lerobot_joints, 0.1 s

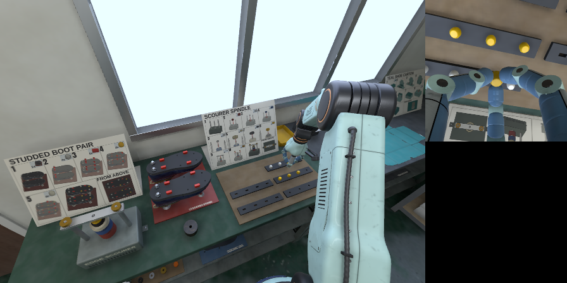R joints 38 45 86 5 45 -114, 444 -361 106, 1 0 -100, 31 95 0, 10, tips 0 -12 146, 11 6 146, -12 6 146. Torso joints 309. Base. Camera 47 181 767, 69 -26 -68, -35 -94 0
{"j1.pos": 38.5, "j2.pos": 45.0, "j3.pos": 85.5, "j4.pos": 4.8, "j5.pos": 45.0, "j6.pos": -113.8, "grip.pos": 7, "thumb_x.pos": 0.0, "thumb_y.pos": -12.4, "thumb_z.pos": 145.8, "index_x.pos": 11.4, "index_y.pos": 6.3, "index_z.pos": 146.3, "middle_x.pos": -11.9, "middle_y.pos": 6.5, "middle_z.pos": 145.8, "t1.pos": 309.0, "forward.pos": 0.0, "left.pos": 0.0, "turn_left.pos": 0.0}

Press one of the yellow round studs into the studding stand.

{"j1.pos": 34.8, "j2.pos": 41.5, "j3.pos": 90.3, "j4.pos": 4.7, "j5.pos": 43.8, "j6.pos": -109.2, "grip.pos": 0, "thumb_x.pos": 0.0, "thumb_y.pos": -4.2, "thumb_z.pos": 141.8, "index_x.pos": -1.1, "index_y.pos": -0.7, "index_z.pos": 139.6, "middle_x.pos": -0.2, "middle_y.pos": -0.5, "middle_z.pos": 138.8, "t1.pos": 309.0, "forward.pos": -0.1, "left.pos": 0.0, "turn_left.pos": 0.0}
